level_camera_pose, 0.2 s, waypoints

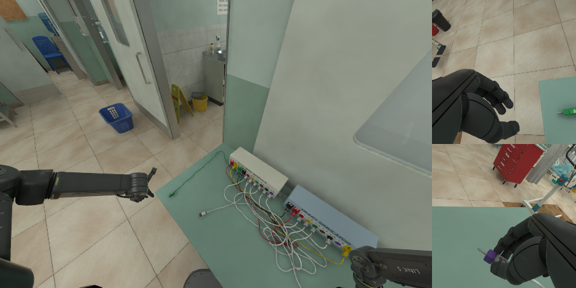R 496 737 -56, 15 99 -9, -13 -7 -99, 8, tips 13 29 104, 19 49 105, 6 49 105, -9 35 47, -18 35 43. L -309 641 300, 29 95 8, 93 -26 -25, 17, tips 13 -24 105, 20 -54 105, 5 -54 105, -8 -33 56, -18 -33 50. Base. Camera 813, 0 71 70, 100 0 0
R624684236515599491487493401008t500500500i500500500m500500500r500500500l500500500 L423660325529595508593474475017t500500500i500500500m500500500r500500500l500500500 B500500500

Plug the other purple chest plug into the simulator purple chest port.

R623684243516598492509491401000t502517494i499492497m498492496 Lt500501500
